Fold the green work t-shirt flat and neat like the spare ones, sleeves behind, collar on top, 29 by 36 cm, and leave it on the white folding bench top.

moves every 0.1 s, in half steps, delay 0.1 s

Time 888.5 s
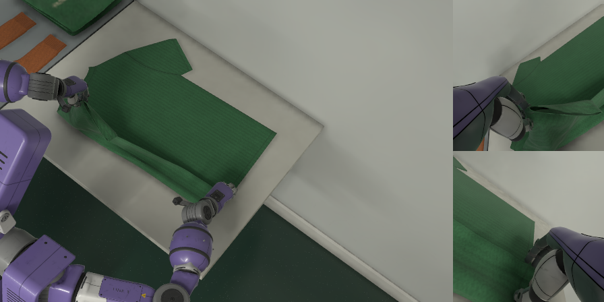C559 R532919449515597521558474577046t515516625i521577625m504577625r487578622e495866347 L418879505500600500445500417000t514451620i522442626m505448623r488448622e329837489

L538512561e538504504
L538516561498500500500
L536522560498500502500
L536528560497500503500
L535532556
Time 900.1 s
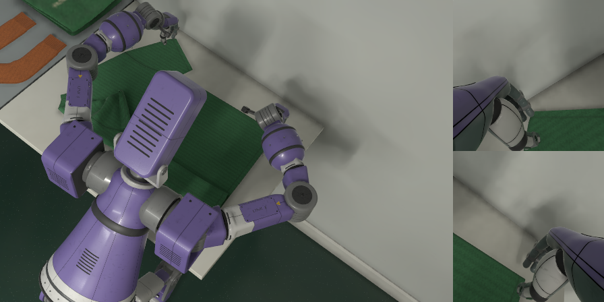C559 R575909516500600500555500584026t515526624i521567625m504567625r488568622e581860422 L483908603500600500445500417027t515474625i521432626m504433625r488431622e420857527

R498498498
hold
hold
hold
R500504500 L503504505
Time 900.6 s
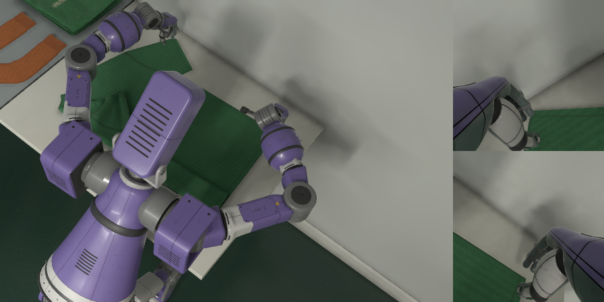C559 R574909516500600500555500584026t515526624i521567625m504567625r488568622e581860421 L483908603500600500445500417027t515474625i521432626m504433625r488431622e420857527

R502508502 L508508510
R502514502 L512512516
R502514502 L512516516
R500518500 L512518518
R502520500 L512520518
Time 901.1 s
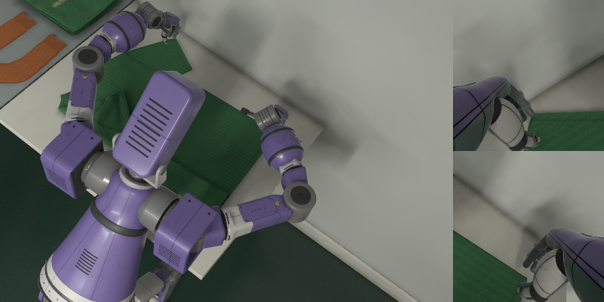C559 R575911516500600500555500584026t515526624i521567625m504567625r488568622e581861422 L485911606500600500445500417027t515474625i521432626m504433625r488431622e425859527

R502522502 L512522516
R502522502 L509526512
R500522502 L506524511
R500524500500502500500 L506526509
R500524500 L506526507
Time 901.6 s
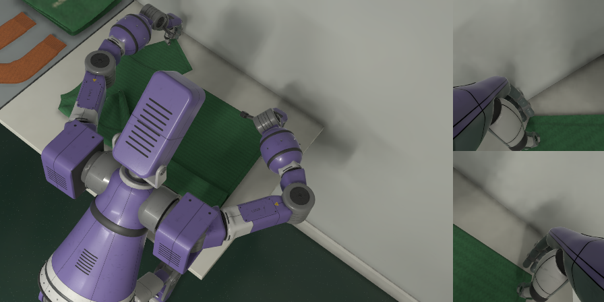C559 R575917516500600500555500584026t515526624i521567625m504567625r488568622e581864422 L487916610500600500445500417027t515474625i521432626m504433625r488431622e434862527

R500520500 L503524505
R502518500 L501522504
R500516500 L500518502
R500510500 L500512500
R500504500 L500506500
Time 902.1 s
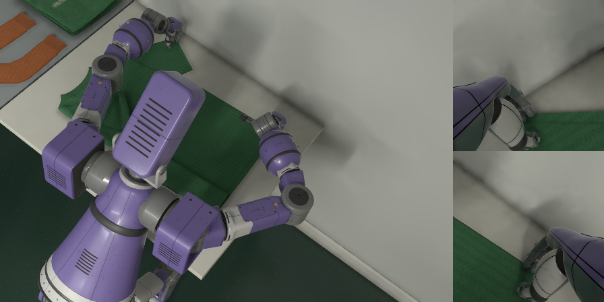C559 R575922516500600500555500583026t515526624i521567625m504567625r488568622e581866422 L488922611500600500445500417026t515474625i521433626m504433625r488431622e439866526

hold
hold
R500502498t500502500i500498500m500498500r500498500 L498504498t500497500i500502500m500502500r500503500
R497502497t500505499i500497499m500499500r500494500 L497504495t501493498i500504499r500507500
R497502495t501515496i500491498m500497499 L495504495t501484496i499509498m500504499
R497502495t502523492i500487496m500494498r500496500 L497504495t502476492i499513496m500507498r500505500
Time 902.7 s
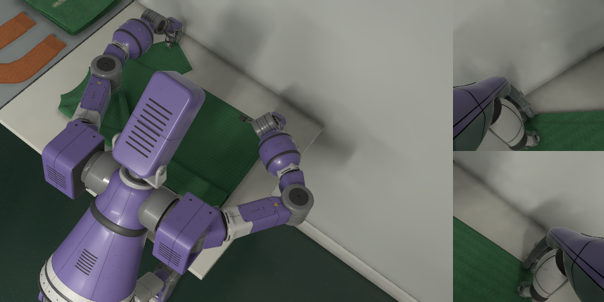C559 R575922516500600500555500583022t515528624i521566625m504566625r488565622e581866422 L488922610500600500445500416022t515472624i521435625m504434625r488435622e437866526

R497502495t503525490i499486495m500493498 L497502495t503476490i499514495m500508497
R497500495t502518492i499489496m500494498r500498500 L495500495t502483492i500511496m500507498r500503500
R497500495m500495499r500498500 L495500495t502489495i500510497r500503500
R497500495t503516493i500488496r500497500 L497500495m500503499
R495500495t503517493i500487496m501495499r500497500 L497500495t502490496i499512496m501503499r500503500
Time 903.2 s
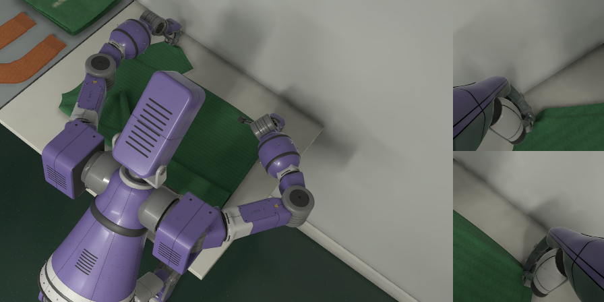C559 R574922514500600500555500583000t516544620i520558623m504560623r488560622e581866421 L487922609500600500445500417000t516450617i521444623m504444622r488441622e433866527

R495500495i500486495m501494498 L496502493t502489496i499513495m501503500r500503500
R497502495t502518492i499485495m500493498r500497500 L496502493t503489495i499514494m500504499r500503500
R497502495t502519491i499484494 L495502495t503488494i499515494m500504499r500503500
Rr500498500 Lt503488494m500504499
Ri500483493m501493497r500498500
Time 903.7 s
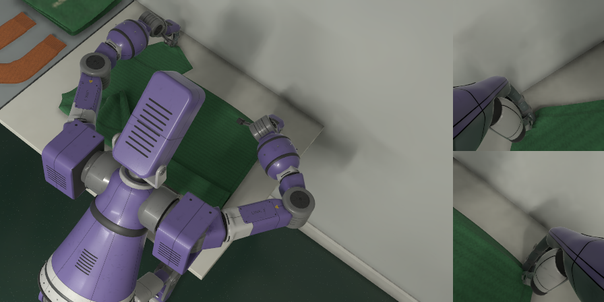C559 R573922513500600500555500583000t516544621i520559625m504559624r488556622e581866420 L486922607500600500445500417000t515449618i520444624m504446622r488445622e429865527

Rt503520490 L500502500t503487494i500516494m500504499r500501500
Rt502520490m501492497
Lt503486493i499516493m500504498r500501500
Ri497483494 Li498516493m501505498r500502500
hold
hold
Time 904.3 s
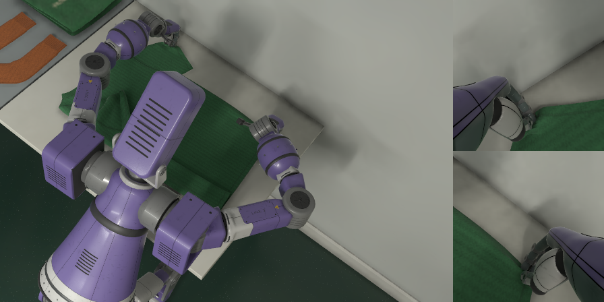C559 R573922513500600500555500583000t517544621i523558625m505559625r488554622e581866420 L486922607500600500445500417000t514449619i520445625m504447623r488448622e429865527

Rt502522490i498482493m500492497r500499500 Li500517493
hold
Rt502522489r500499500 Lt503485493
Rt503523488i500481492m500491496r500499500
L500500500t503485492
R500498498 L500492498t503484492i497517493m500506498r500501500
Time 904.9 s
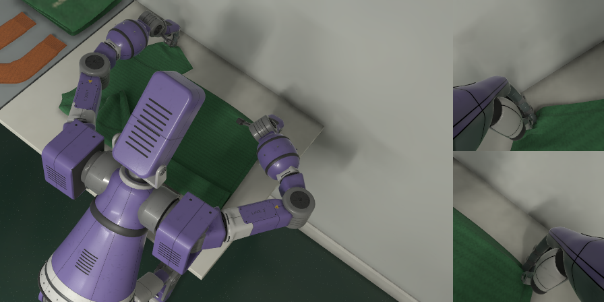C559 R573922513500600500555500583000t516544622i521558626m504558625r488553622e581866420 L485922607500600500445500416000t515449619i522445625m505447624r488449622e429865527

R499494496 L499482496
R497492497 L497472495m500506497
R498492498 L494470493500502500500t504483491i503520492m500506497r500501500
L497482495
R500498500
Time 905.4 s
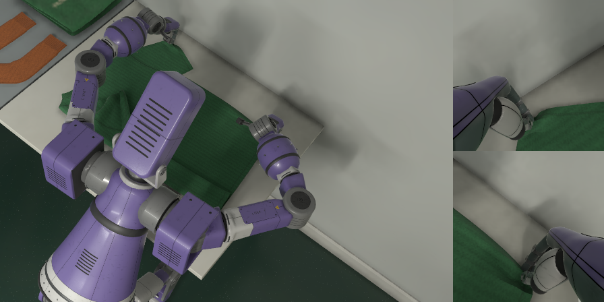C559 R572920512500600500555500583000t517544622i522558626m504558625r488552622e582866419 L485917606500600500444500417000t514449620i516443626m504448624r488450622e426863527

Li503520491m501506497
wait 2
L500500502502500500500t503492496i503515494m500502498r500498500
L501500504t502507502i504504498m500497500r500493500
L499502504502498498500t501518504i503495500m500492502r500493500e500494502
L500504502502500498500t500516504i501496501m500494502r500493500
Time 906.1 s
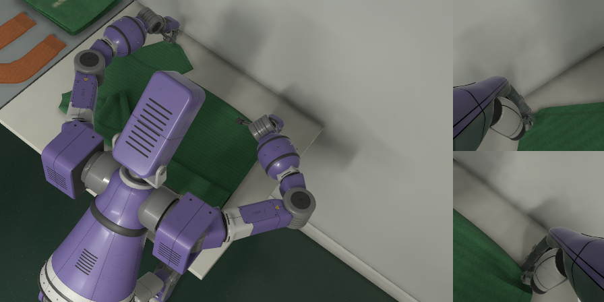C559 R572920512500600500555500583000t517544622i522558626m504558625r488552622e582866419 L485916606500600501444501417000t514450620i520444625m504447624r488448622e426863527

L500504502503500497500t500516502i500492501m500492501r500492500
L502508502t500506501i500496500m500496500r500494500
L500508502t500507500i500494499m500493500r500492500
L500508502502500500500t500503500i500497500m500497500r500496500
L502508502503500497500t500505501i500495500m500495500r500494500
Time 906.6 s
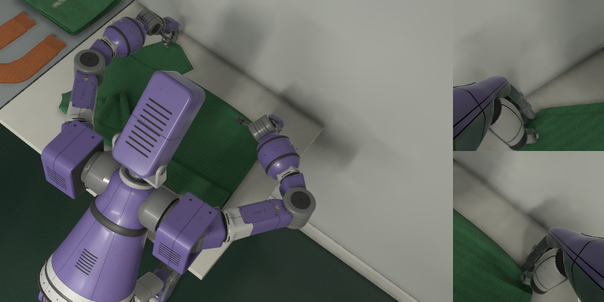C559 R572920512500600500555500583000t517544622i522558626m504558625r488552622e582866419 L485918607502600502445503417019t515470624i521436626m504436625r488436622e425862527

L502510502i500497500r500497500
L500510502t500505501i500496500m500495500r500495500
L500512502t500503500r500497500
L500512502
L500512500
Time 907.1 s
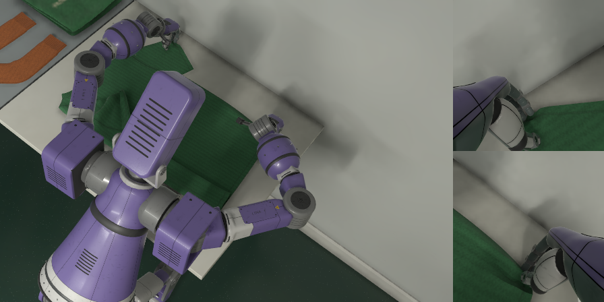C559 R572920512500600500555500583000t517544622i522558626m504558625r488552622e582866419 L485920608503600504445505417032t514477625i521430626m504430625r488429622e425864527

L500510500
L500506500t501500500
L500506500
hold
L500506500t501500500
hold
Lt501498500i500502500m500501500r500504500
L500506498t501494499i500504499m500502499r500507500
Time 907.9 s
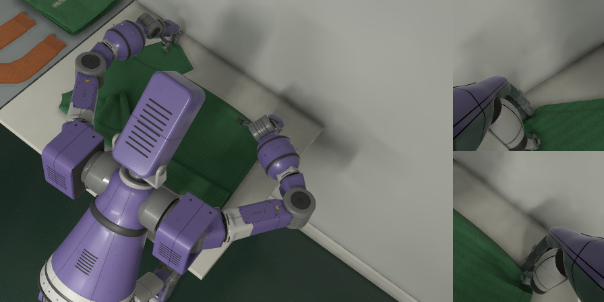C559 R572920512500600500555500583000t517544622i522558626m504558625r488552622e582866419 L485922608503600504445505417033t514477624i521429626m504429625r488428622e426865527

L497506497t502488497i500507498m500503499
L497506497502500500500t502482495i499510497m500505498
L497504497t502478492i499512496m501507498
L497502497502500500500t502480493i500512497m501507498r500502500
L495500497t502486495i500509498m500506499r500503500
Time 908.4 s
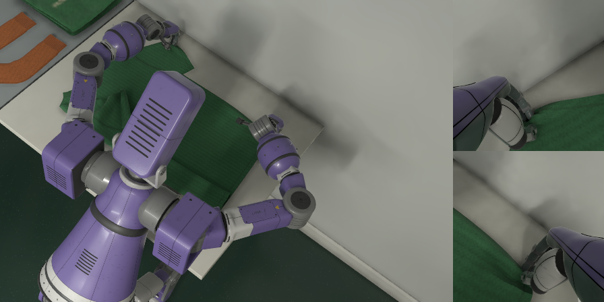C559 R572920512500600500555500583000t517544622i522558626m504558625r488552622e582866419 L485922607503600505445506417006t516459619i520441622m504435623r488435622e424865527

L497500497502500498500m500504500r500503500
L497500495502500498500t502487495i499512497m500504500r500504500
L497502495502500500500t501488495m500504499r500504500
L495502497502500500500t502486494i499513495m500505499r500504500
L497502497t502487494i500513495r500504500
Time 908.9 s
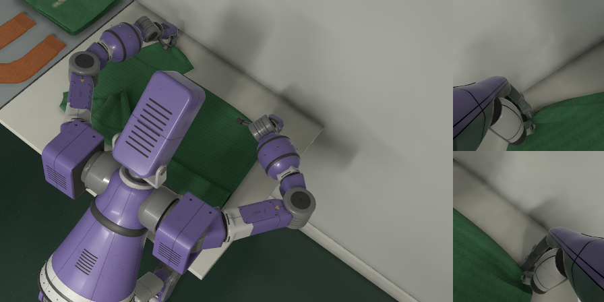C559 R572920512500600500555500583000t517544622i522558626m504558625r488552622e582866419 L484922606504600506445508417000t516456620i521441624m504442623r488441622e421865527

L497502497502500500500t502484493i500515495m500504499
L497502495502500500500t502483492
L497502495502500498500t502482492i499516494m500504499r500501500
Lt502481491i498517493m500505498r500502500
L497502497502500500500
